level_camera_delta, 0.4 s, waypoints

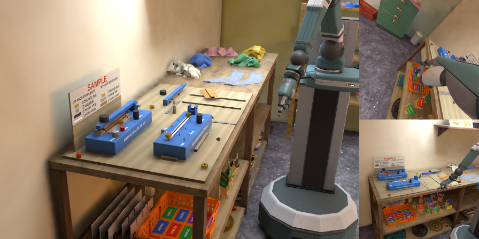R 463 601 1627, 0 100 0, -68 0 -73, 0, tips 33 78 95, 28 110 121, 5 40 64. Base. Camera 701, 0 37 93, 100 -1 0

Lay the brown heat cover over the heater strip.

R393514602501535500500t500500500i500500500m500500501 B500500500
